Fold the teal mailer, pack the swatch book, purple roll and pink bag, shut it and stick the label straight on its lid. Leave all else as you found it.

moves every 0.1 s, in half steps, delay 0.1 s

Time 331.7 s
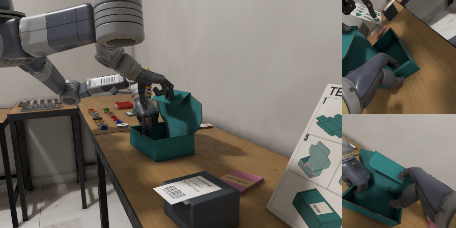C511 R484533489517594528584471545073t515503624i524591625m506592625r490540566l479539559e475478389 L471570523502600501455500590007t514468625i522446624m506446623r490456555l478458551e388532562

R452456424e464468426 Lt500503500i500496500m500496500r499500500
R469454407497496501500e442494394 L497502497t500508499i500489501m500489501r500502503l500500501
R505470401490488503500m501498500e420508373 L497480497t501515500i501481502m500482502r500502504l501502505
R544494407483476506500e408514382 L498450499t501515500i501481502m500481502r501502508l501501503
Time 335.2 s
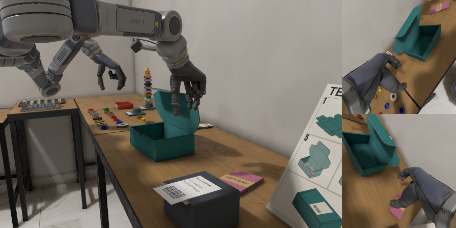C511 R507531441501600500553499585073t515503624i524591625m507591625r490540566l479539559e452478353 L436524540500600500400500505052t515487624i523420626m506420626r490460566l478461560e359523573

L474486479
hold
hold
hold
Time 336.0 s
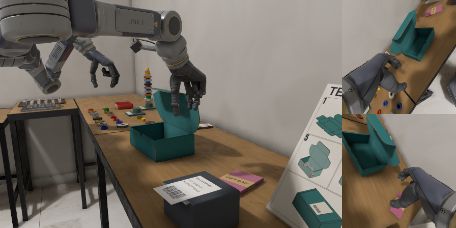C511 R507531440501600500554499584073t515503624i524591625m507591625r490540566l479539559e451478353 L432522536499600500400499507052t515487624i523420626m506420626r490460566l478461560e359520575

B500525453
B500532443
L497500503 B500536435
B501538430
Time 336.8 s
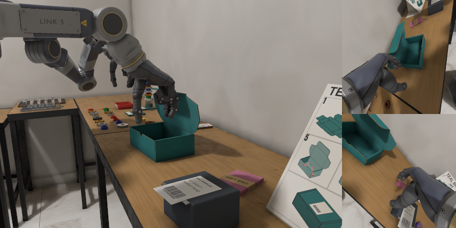C511 R486531418501600499581499559073t515503624i524591625m507591625r490540566l479539559e405478356 L451522535499600500410499543052t515487624i523420626m506420626r490460566l478461560e395520596

B500526453
B500518465
B500511479
hold
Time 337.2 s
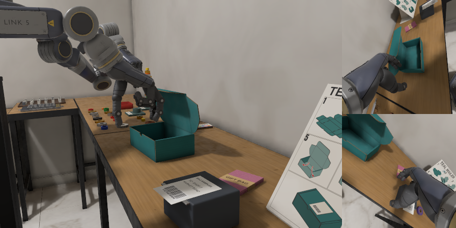C511 R477531412501600499588499548073t515503624i524591625m507591625r490540566l479539559e386478362 L458522533499600500416499554052t515487624i523420626m506420626r490460566l478461560e412520601

hold
hold
hold
hold
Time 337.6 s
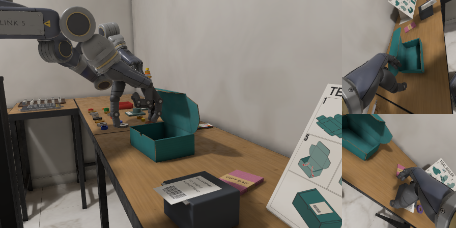C511 R477531411501600499588499547073t515503624i524591625m507591625r490540566l479539559e385478363 L458522532499600500416499555052t515487624i523420626m506420626r490460566l478461560e414520601

L521492517501506496500
L550484532504512495500
L574478543505516493500
L588474550506518489500
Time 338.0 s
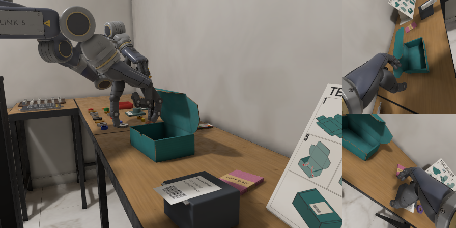C511 R477531411501600499588499547073t515503624i524591625m507591625r490540566l479539559e385478363 L466520537501600502420500560052t515487624i523420626m506420626r490460566l478461560e414519602

L592476556509520488500
L593482559509522488500e521474501
L592502556507524488500e515484499
L590524556508524486500
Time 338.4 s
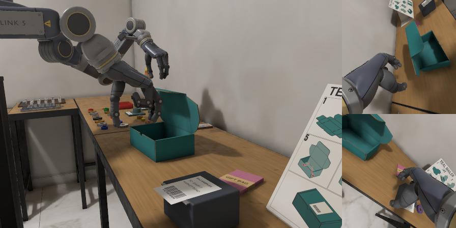C511 R477531411501600499588499547073t515503624i524591625m507591625r490540566l479539559e385478363 L484515548508599506429501570052t515487624i523420626m506420626r490460566l478461560e418514602

L583550551509522486500
L573570545509522486500
L566584540509522488500
L562588539509522488500
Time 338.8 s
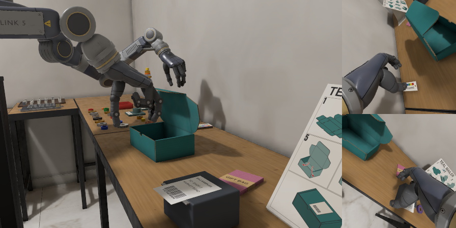C511 R477531412501600499588499547073t515503624i524591625m507591625r490540566l479539559e385478363 L505528561520598510444503583052t515487624i523420626m506420626r490460566l478461560e421517600

L560588538507522488500e509520482
L559588537507520488500
L557586537509520488500
L554580533509520488500
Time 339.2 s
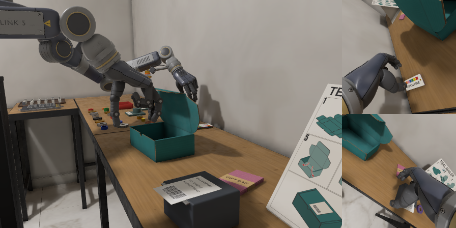C511 R477531412501600499588499547073t515503624i524591625m507591625r490540566l479539559e385478363 L517545568528595511456502590052t515487624i523420626m506420626r490460566l478461560e423521595

L543562527505516491500
L530544518505510493500
L515520510
L503504503501502498500
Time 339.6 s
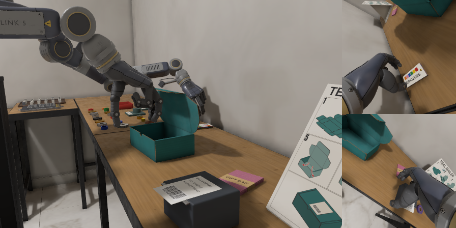C511 R477531412501600499588499547073t515503624i524591625m507591625r490540566l479539559e385478363 L528560575535593512468500595052t515487624i523420626m506420626r490460566l478461560e429522590

hold
hold
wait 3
L498496499
hold
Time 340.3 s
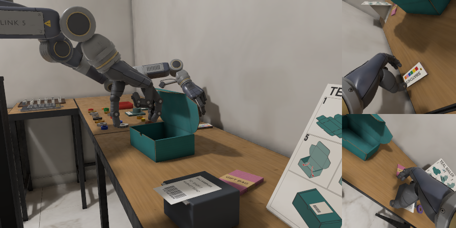C511 R477531412501600499588499547073t515503624i524591625m507591625r490540566l479539559e385478363 L528560575535593512468500595052t515487624i523420626m506420626r490460566l478461560e430522590

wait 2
Lt500501500i500498500m500501500
Lt500506501i499492501m499511495
Lt500515501i496483501m499527480
Lt500519499i494482499m500532462
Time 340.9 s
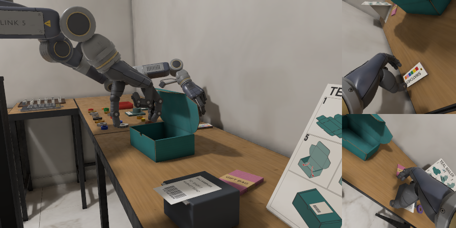C511 R477531412501600499588499547073t515503624i524591625m507591625r490540566l479539559e385478363 L528560575535593512468500595053t515489625i523417626m506423624r490460566l478461560e430522590

Lt500518498i494484497m501521459
Li496491497m501509473
hold
Lm500501495
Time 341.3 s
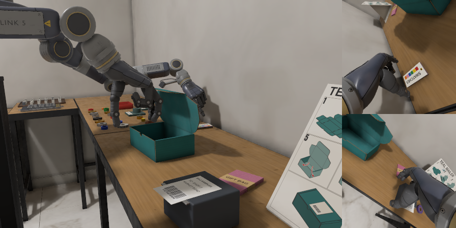C511 R477531412501600499588499547073t515503624i524591625m507591625r490540566l479539559e385478363 L528560575535593512468500595068t515509624i517397625m506455582r490460566l478461560e430522590

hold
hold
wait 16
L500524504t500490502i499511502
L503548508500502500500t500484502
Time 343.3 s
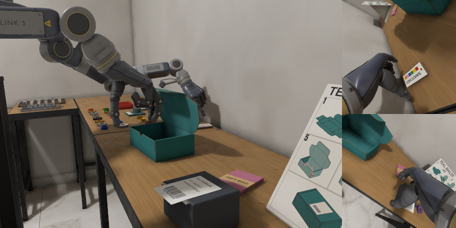C511 R477531412501600499588499547073t515503624i524591625m507591625r490540566l479539559e385478363 L528560575535593512468500595071t515512623i516394624m506457574r490460566l478461560e430522590

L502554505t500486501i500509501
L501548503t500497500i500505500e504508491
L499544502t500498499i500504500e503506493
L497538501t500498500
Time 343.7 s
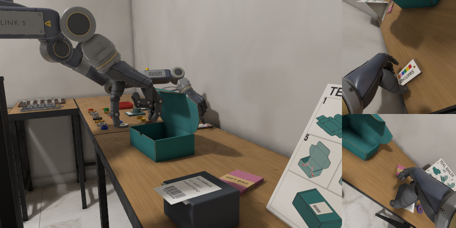C511 R477531412501600499588499547073t515503624i524591625m507591625r490540566l479539559e385478363 L529571576535593511469500595050t515497625i515407625m506457574r490460566l478461560e431524587

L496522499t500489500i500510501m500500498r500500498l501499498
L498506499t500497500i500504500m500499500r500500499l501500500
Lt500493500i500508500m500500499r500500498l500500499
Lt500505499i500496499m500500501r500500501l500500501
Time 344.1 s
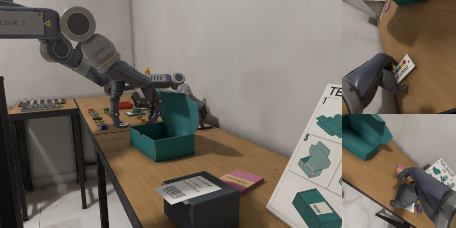C511 R477531411501600499588499547073t515503624i524591625m507591625r490540566l479539559e385478363 L529576576535593512469500595041t515491625i515414626m506456573r490460565l479461559e431525586

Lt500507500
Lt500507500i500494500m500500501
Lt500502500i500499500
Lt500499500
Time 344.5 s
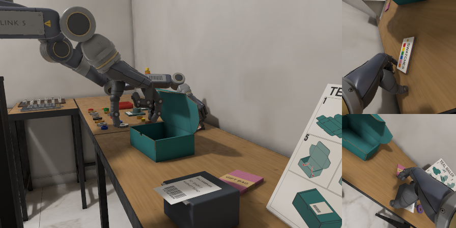C511 R477531412501600499588499547073t515503624i524591625m507591625r490540566l479539559e385478363 L529576576535593512469500595049t515497625i515410625m506456574r490460566l479461560e431525586

L498494499
L498476499
L496458499500498500500
L491458495500486500500
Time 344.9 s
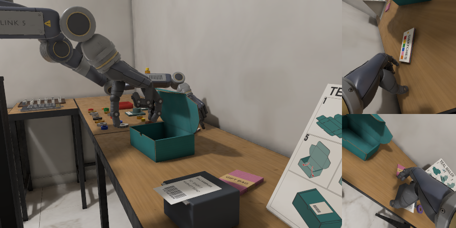C511 R477531412501600499588499547073t515503624i524591625m507591625r490540566l479539559e385478363 L529574576535593511469500595048t515497624i515410625m506456574r490460566l479461560e431525587

L485470488500472500500
L480488480500462500500
L481502478500458500500
L485516484500470500500
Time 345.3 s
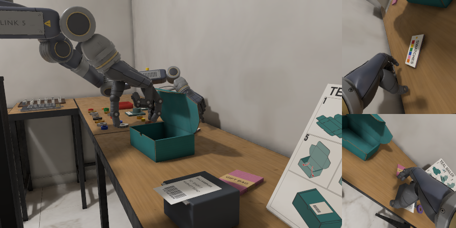C511 R477531412501600499588499547073t515503624i524591625m507591625r490540566l479539559e385478363 L527568574532593518452500588048t515496624i515410625m506456574r490460566l479461560e424528589

L493528491501486498500e486514497
L497534497500494500500
L497532501
L498520499
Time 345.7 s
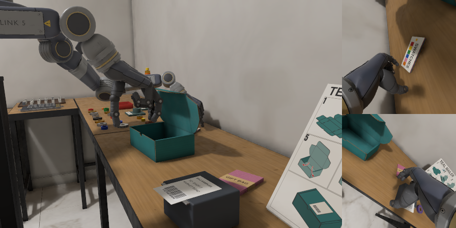C511 R477531411501600499588499547073t515503624i524591625m507591625r490540566l479539559e385478363 L525573571530593523439500580048t515496624i515410625m506456574r490460566l479461560e420532589

hold
hold
hold
L497474501
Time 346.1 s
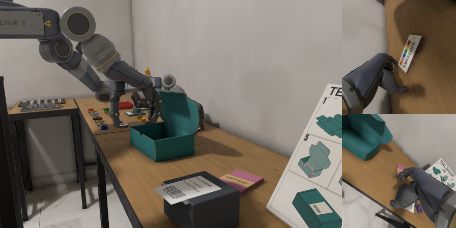C511 R477531411501600499588499547073t515503624i524591625m507591625r490540566l479539559e385478363 L525576571529593523439500580048t515496624i515410625m506456574r490460566l479461560e420533588

L496454499498498499500
L490454486491488507500
L485470471481476516500
L481484461474468522500
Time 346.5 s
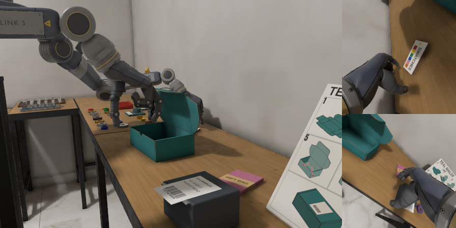C511 R477531412501600499588499547073t515503624i524591625m507591625r490540566l479539559e385478363 L524568569525595520435501576048t515496624i515410625m506456574r490460566l479461560e421532589

L478496455471464525500
L478502457471464525500
L479504460474466522500
L484516470481474516500e501506492
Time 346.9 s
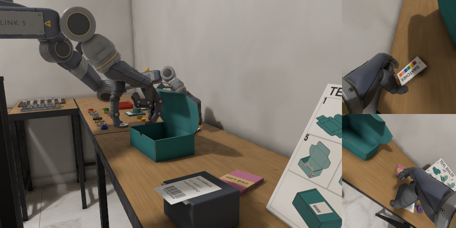C511 R477531411501600499588499547073t515503624i524591625m507591625r490540566l479539559e385478363 L519568560506600505419502558048t515496624i515410625m506456574r490460566l479461560e422533587

L490528486490486509500
L495534496494494504500
L496534499
L498520499
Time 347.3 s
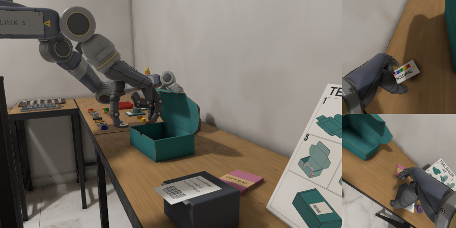C511 R477531411501600499588499547073t515503624i524591625m507591625r490540566l479539559e385478363 L517574556497600495411500546048t515496624i515410625m506456574r490460566l479461560e421535585

hold
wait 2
Lt500492500i500509500
Lt500489500i500513500
Lt500489500i500512500
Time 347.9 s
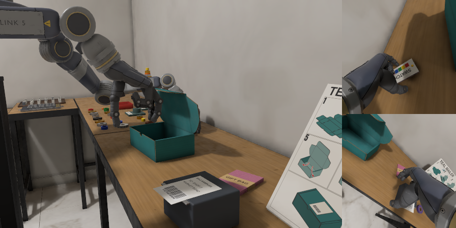C511 R477531411501600499588499547073t515503624i524591625m507591625r490540566l479539559e385478363 L517576556497600495412500547045t515495625i515413625m506456574r490460566l479461560e421536584

Lt500490500i500505500
Lt500502500
Lt501492499i501512498m500500499r500500499l500500499
Lt502481496i503523495m500500497r500500497l500500497
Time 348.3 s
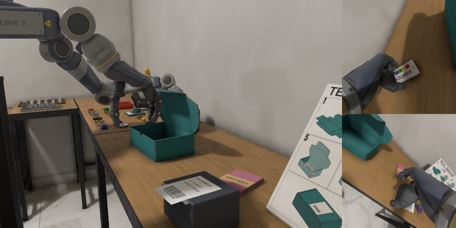C511 R477531411501600499588499547073t515503624i524591625m507591625r490540566l479539559e385478363 L517576556498600495412500547031t515485625i515422625m506456574r490460566l479461560e421536585

Lt502471493i503528492l501500497
Lt502474494i503525493m500500497r500500497
Li503526493m500500497r500500497l501499498
Lt501477495i503524494m500500497l501500498
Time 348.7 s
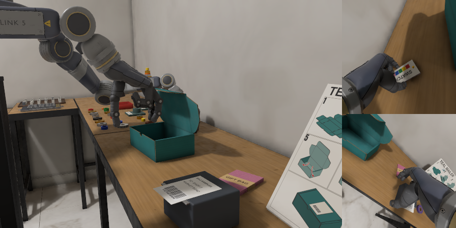C511 R477531411501600499588499547073t515503624i524591625m507591625r490540566l479539559e385478363 L517576556498600495412500547028t515484624i514425625m506456571r490460563l479461557e421536585

Lt501480496i503521495m500500497r500500497l500500498
Lt501482497i503519496m500500497l500500498
L497484507t500485498i503516498m500500497r500499497l500500498
L494456517i502515498m500500497l500499498
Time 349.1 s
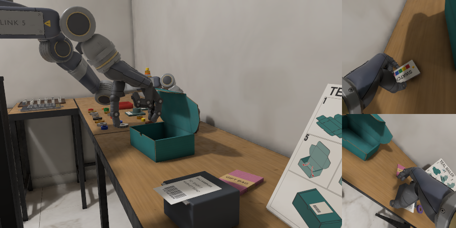C511 R477531411501600499588499547073t515503624i524591625m507591625r490540566l479539559e385478363 L517576556498600495412500547029t515485624i515425625m506456567r490460560l479460554e421536584

L490426526501498498500t500486498r500499498l500499498
L485406528501494498500t501487498i502514497m500499498
L480392524501488498500t501488499i501512498r500499499l500499499e501466532
L475382520501484498500e500462534
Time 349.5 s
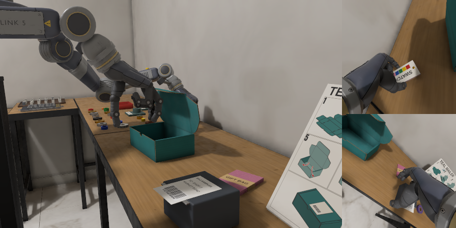C511 R477531412501600499588499547073t515503624i524591625m507591625r490540566l479539559e385478363 L515562560499600495411501545029t514485624i515425625m506456564r490459557l478459552e420532588

L472380517500482496500r499499499e501462530
L470378516500480496500t501486498r499499499e504458529
L468378511500478496500e507454526
L461382500500478496500e510452523
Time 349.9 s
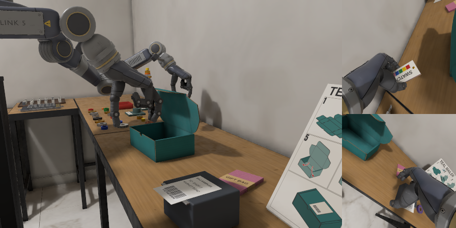C511 R477531412501600499588499547073t515503624i524591625m507591625r490540566l479539559e385478363 L510536565503600495405504532030t514485624i515426625m506455563r490458556l478458551e420524596

L450398479500478496500
L435422445500476496500t501488499
L426446418500478496500
L422466406500480496500e526480493
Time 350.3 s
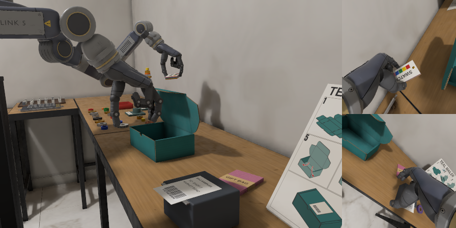C511 R477531412501600499588499547073t515503624i524591625m507591625r490540566l479539559e385478363 L501515562507600496402507517030t514485624i515425625m506455563r490457556l478458551e422516599

L424478401500480496500e534456496
L423482398500480496500e539416504
L426486397500480496500e548378499
Re502500501 L429496394499480497500e561356476
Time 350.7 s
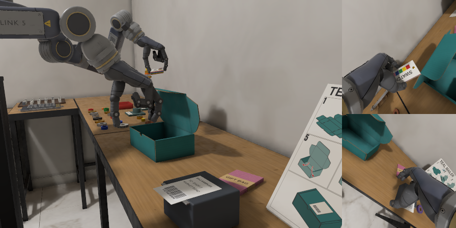C511 R477531411501600499588499547073t515503624i524591625m507591625r490540566l479539559e385478363 L483508538513599498401513499030t515485625i515425625m506455563r490457556l478458551e428505599

L438510389499480497500e570348439
L446522388499478497500t501488498e578364401
L453532388497478497500e576392366
L457538387497478497500e566416343
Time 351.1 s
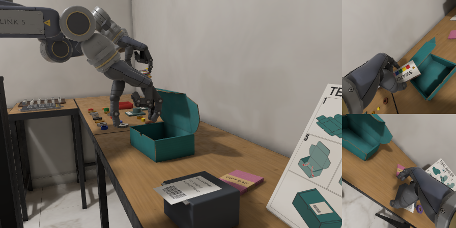C511 R477531412501600499588499547073t515503624i524591625m507591625r490540566l479539559e385477363 L472509517516599501402516486030t515485625i515425625m506455563r490457556l478458551e443474587

L463550394498478495500e549438332
L474568405500478496500e532470337
L491584424500478496500t501487499i501513498e522506363
L508600452498480495500e514528396
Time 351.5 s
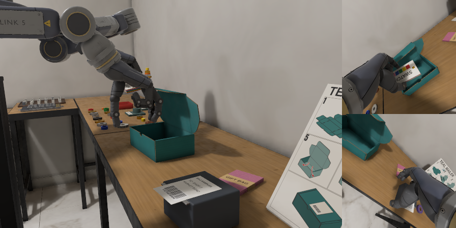C511 R477531411501600499588499547073t515503624i524591625m507591625r490540566l479539559e385477363 L464521491519598504407519468030t515485624i515425625m506455563r490457556l478458551e455460552

L516598474498482495500e508528428
L516576487499486497500i502512498e507534453
L511546493499492497500t501488498e505530474
L503520499t501489498i502511498e503512493
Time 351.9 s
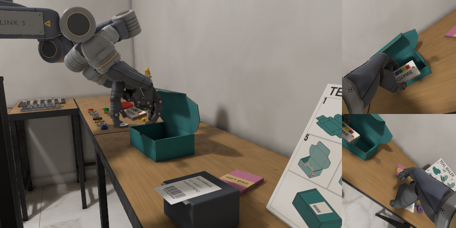C511 R477531411501600499588499547073t515503624i524591625m507591625r490540566l479539559e385477363 L467541483522597506413522455030t515485625i515425626m506455563r490457556l478458551e458467534

Lt501489499i501511498
Lt501488499
Lt501486498i501513497
hold
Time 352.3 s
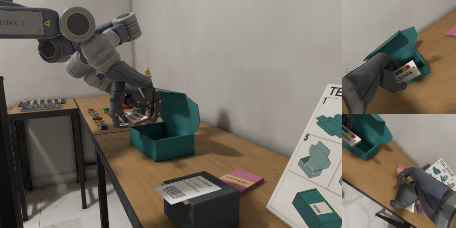C511 R477531411501600499588499547073t515503624i524591625m507591625r490540566l479539559e385478363 L467544483522597506414523454030t515486624i515426625m506455563r490457556l478458551e458468532

Li501512498
L499498504t501485498i501513498
Lt501484498i502515497
Lt501485498
Lt501486498i502515497
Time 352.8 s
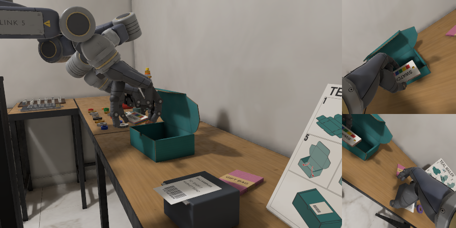C511 R477531411501600499588499547073t515503624i524591625m507591625r490540566l479539559e385478363 L468544483522597506414523454030t515485624i515425625m506455563r490457556l478458551e458468533

hold
L502502505
L522512515501500498500
L545524523501498496500
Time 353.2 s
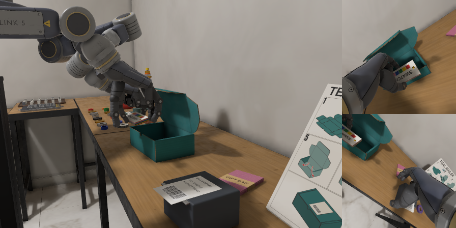C511 R477531411501600499588499547073t515503624i524591625m507591625r490540566l479539559e385478363 L469544484523597506414523454030t515485624i515426625m506455563r490457556l478458551e458468533

L558530528501498496500
L563532532501498496500e503508525
L562534534e503504531
L556536532497500501500
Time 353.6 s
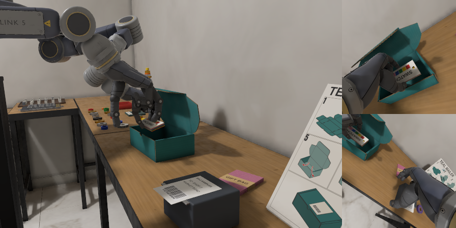C511 R477531411501600499588499547073t515503624i524591625m507591625r490540566l479539559e385477363 L482551490525597508415526453030t515485624i515426625m506455563r490457556l478458551e459471538

L541546526494500511500
L525554518492500516500
L514552509490500515500e503528520
L507546505491500514500e502522518
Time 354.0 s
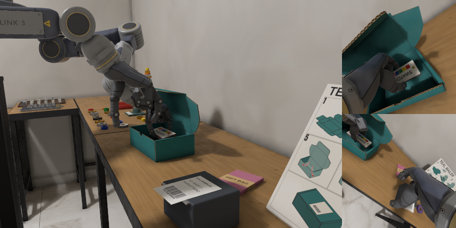C511 R477531411501600499588499547073t515503624i524591625m507591625r490540566l479539559e385478363 L490562495516599504414516452030t515485624i515426625m506455563r490457556l478458551e460476546

L503540503494502511500e501520513
L500536504495500509500
L499534504495500509500
L499532502495500509500
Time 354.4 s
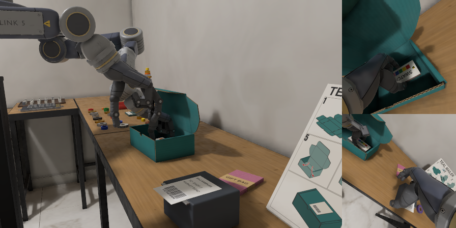C511 R477531411501600499588499547073t515503624i524591625m507591625r490540566l479539559e385478363 L490571495508600498413506452030t515485624i515426625m506455563r490457556l478458551e460480549

L499518502
L499504502499500502500
hold
hold
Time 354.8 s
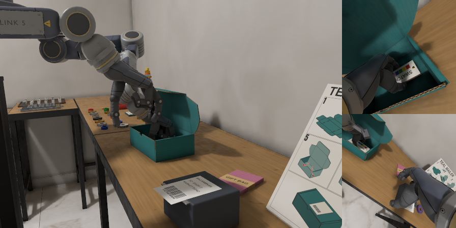C511 R477531411501600499588499547073t515503624i524591625m507591625r490540566l479539559e385478363 L490575495505600497412503452030t515485624i515426625m506455563r490457556l478458551e460484550

Lt501493499i501507499
Lt499500500i500501500
Lt500501500i500498500
Lt500502500i500497500
Lt500503500i500496500
Lt500507500i500492500m500501503r500501502l500501501
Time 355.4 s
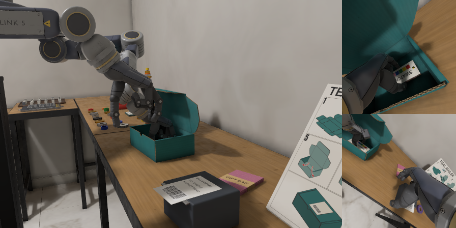C511 R477531411501600499588499547073t515503624i524591625m507591625r490540566l479539559e385478363 L490575495505600497412503452034t515488624i515422625m506455563r490457556l478458551e460484550

Lt500504500m500500506r501503503l500501503
Lm500500506r500502506
Lm500500506r500501504l501501506
Li500499500m500501505r500500503
